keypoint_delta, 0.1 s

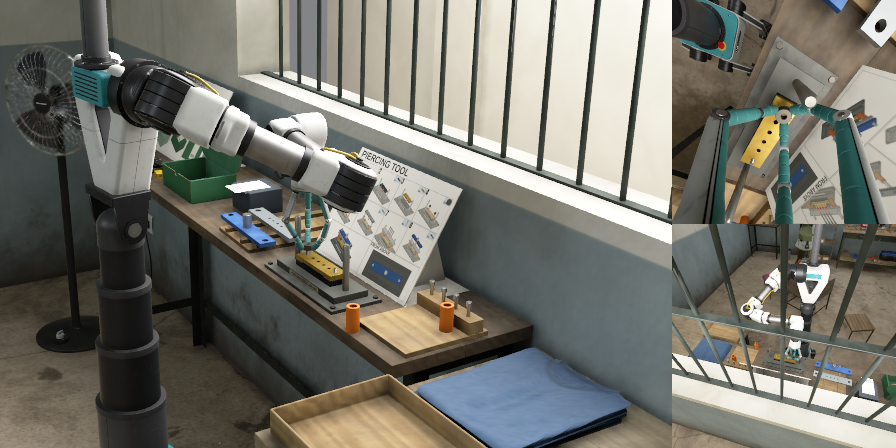R -59 835 2172, 0 100 1, 86 0 52, 20, tips 0 -16 198, 14 8 199, -14 8 199. Base. Camera 916, 0 34 94, 100 -1 0

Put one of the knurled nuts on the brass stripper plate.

R500507499514500508488500493t500515495i482490493m519488492 B500500500
